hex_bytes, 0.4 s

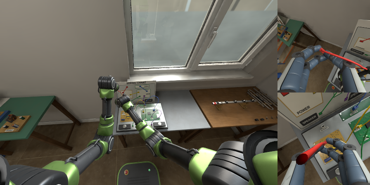R -139 754 505, 16 93 34, 94 -4 -35, 0, tips 0 -8 142, 12 14 147, -12 -4 141. L -252 531 498, -60 70 39, 79 42 45, 0, tips 0 7 142, 12 -15 148, -12 4 141. Base. Camera 1668, 0 74 67, 100 0 0

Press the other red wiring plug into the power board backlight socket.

89682991F7A87F8904FFF800800800800800800800800800770860BEE64B67E6F5FFF800800800800800800800800800800800800
